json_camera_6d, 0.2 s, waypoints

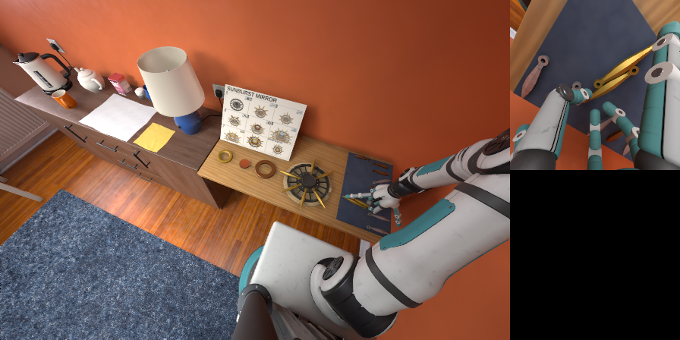R 542 159 823, 0 50 87, 56 -72 41, 25, tips 0 -21 147, 113 -36 129, 12 16 147, -12 17 147, -113 -36 129. Base. Camera 830, 0 -50 -87
{"arm": {"position": [0.542, 0.159, 0.823], "rotation": [-0.828, -0.488, 0.278, 0.561, -0.717, 0.414], "gripper": 0.025, "thumb": [0.000, -0.021, 0.147], "index": [0.113, -0.036, 0.129], "middle": [0.012, 0.016, 0.147], "ring": [-0.012, 0.017, 0.147], "little": [-0.113, -0.036, 0.129]}, "base": [0.000, 0.000, 0.000]}

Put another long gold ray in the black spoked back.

{"arm": {"position": [0.542, 0.163, 0.827], "rotation": [-0.833, -0.478, 0.281, 0.554, -0.723, 0.413], "gripper": 0.025, "thumb": [0.000, -0.021, 0.147], "index": [0.113, -0.036, 0.129], "middle": [0.012, 0.016, 0.147], "ring": [-0.012, 0.016, 0.146], "little": [-0.112, -0.037, 0.129]}, "base": [0.000, 0.000, 0.000]}
